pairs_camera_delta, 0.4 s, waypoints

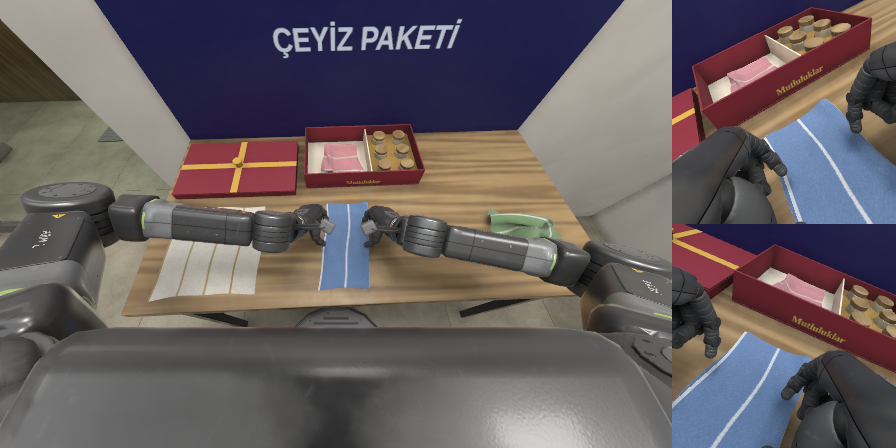R 83 26 626, -32 49 81, -5 -86 50, 32, tips 15 15 124, 15 79 125, 6 44 74, -10 40 66, -21 39 60. L -32 23 628, 32 51 80, -13 86 -50, 32, tips 15 -15 124, 15 -79 126, 7 -43 74, -10 -40 66, -21 -39 60. Base. Head 0 60. Camera 617, 0 -49 -87

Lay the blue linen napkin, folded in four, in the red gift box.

R: position x=-6 y=+22 z=+37 rotation rx=-0.1 ry=+0.7 rz=+1.2 grip=+1 thumb thumb_x=+0 thumb_y=+0 thumb_z=+0 index index_x=+0 index_y=-1 index_z=+0 middle middle_x=+0 middle_y=+0 middle_z=+0 ring ring_x=+0 ring_y=+0 ring_z=+0 little little_x=+0 little_y=+0 little_z=+0 | L: position x=+8 y=+21 z=+38 rotation rx=-0.2 ry=-0.3 rz=-0.7 grip=+1 thumb thumb_x=+0 thumb_y=+0 thumb_z=+0 index index_x=+0 index_y=-1 index_z=+0 middle middle_x=+0 middle_y=+0 middle_z=+0 little little_x=+0 little_y=+0 little_z=+0 | base forward=+0 left=+0 turn_left=+0.0
